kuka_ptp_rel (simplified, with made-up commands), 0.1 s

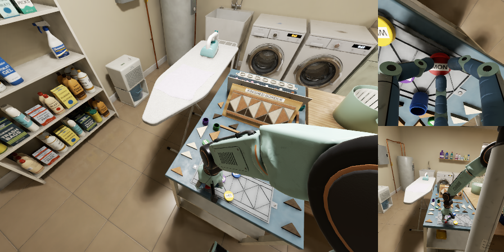R joints -49 24 120 -15 31 -38, 250 316 35, 0 0 -100, -16 99 0, 25, tips 0 -20 144, 17 10 144, -18 10 144. Torso joints 202. Base. Camera 38 256 665, 51 38 -77, 60 -80 0

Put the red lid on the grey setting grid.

GRIP(9.3)
SET_thumb({thumb_x 0.0, thumb_y -13.0, thumb_z 5.5})
SET_index({index_x 15.0, index_y 8.5, index_z 9.0})
SET_middle({middle_x -15.0, middle_y 9.0, middle_z 9.0})
